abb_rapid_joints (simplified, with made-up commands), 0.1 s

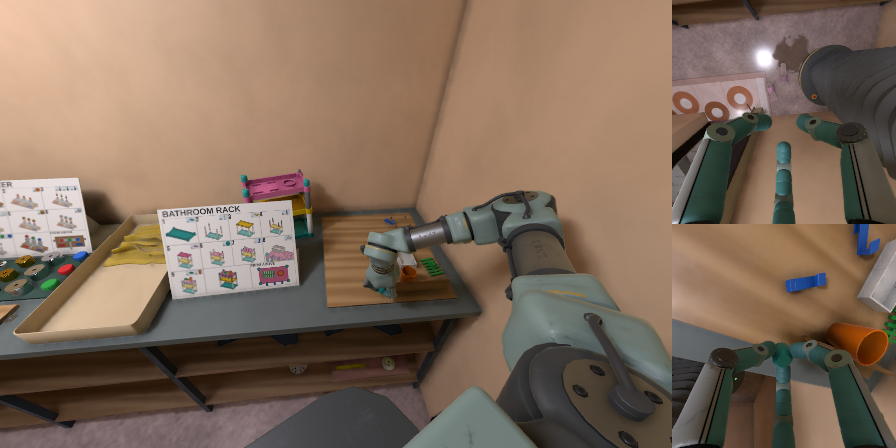R joints 82 63 -112 111 -146 86 -27, 433 -410 67, 12 -25 -96, -51 -85 16, 18, tips 0 -18 146, 13 8 146, -15 8 146. L joints 110 73 -80 136 -114 133 -72, 300 325 361, 0 0 -100, 0 -100 0, 34, tips 0 25 146, 21 -12 147, -21 -13 147. Torso joints 487. Base. Head -30 37. Camera 100 -44 686, 68 -40 -61, -50 -87 0
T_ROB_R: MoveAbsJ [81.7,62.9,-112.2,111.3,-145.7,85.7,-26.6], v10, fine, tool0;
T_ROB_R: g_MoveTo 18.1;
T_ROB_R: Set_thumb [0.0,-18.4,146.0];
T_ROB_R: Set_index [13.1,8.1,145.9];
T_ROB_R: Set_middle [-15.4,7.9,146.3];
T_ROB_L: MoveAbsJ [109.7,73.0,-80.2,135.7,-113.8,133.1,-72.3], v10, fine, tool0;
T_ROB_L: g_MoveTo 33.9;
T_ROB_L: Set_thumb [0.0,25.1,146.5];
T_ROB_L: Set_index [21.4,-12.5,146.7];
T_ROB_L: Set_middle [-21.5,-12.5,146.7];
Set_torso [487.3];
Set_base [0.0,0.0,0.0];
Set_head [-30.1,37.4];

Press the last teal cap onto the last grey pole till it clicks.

T_ROB_R: MoveAbsJ [83.3,63.5,-112.0,112.2,-145.0,87.3,-28.0], v100, fine, tool0;
T_ROB_R: g_MoveTo 3.3;
T_ROB_R: Set_thumb [0.0,-6.3,140.8];
T_ROB_R: Set_index [-0.9,-0.1,137.6];
T_ROB_R: Set_middle [0.8,-0.7,137.6];
T_ROB_L: MoveAbsJ [109.7,73.0,-80.2,135.7,-113.9,133.1,-72.3], v10, fine, tool0;
T_ROB_L: Set_thumb [0.0,24.7,146.6];
T_ROB_L: Set_index [21.8,-12.2,147.1];
T_ROB_L: Set_middle [-21.8,-12.2,147.1];
Set_base [-0.1,0.1,0.0];
Set_head [-30.3,37.5];
